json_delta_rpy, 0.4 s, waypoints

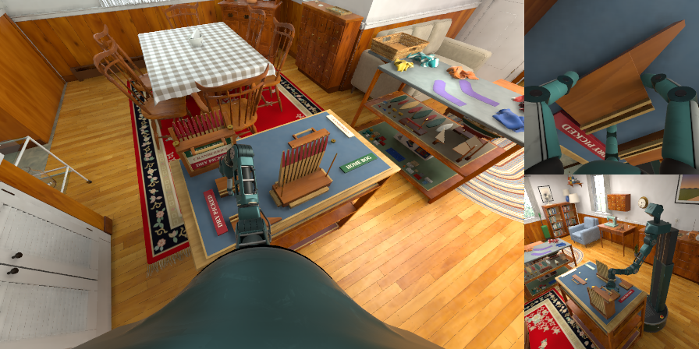R 567 132 890, 0 0 -100, -58 -81 1, 103, tips 0 -63 153, 49 28 153, -52 30 153. Base. Camera 104 1 1583, 59 1 -81, 1 -100 0

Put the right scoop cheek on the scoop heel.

{"arm": {"position": {"x": 16.9, "y": -33.6, "z": 45.1}, "rotation": {"roll": -11.0, "pitch": -11.8, "yaw": 5.0}, "grip": 0.60, "thumb": {"thumb_x": 0.0, "thumb_y": 16.1, "thumb_z": -0.2}, "index": {"index_x": -14.8, "index_y": -8.8, "index_z": -1.2}, "middle": {"middle_x": 20.0, "middle_y": -15.0, "middle_z": -0.9}}}
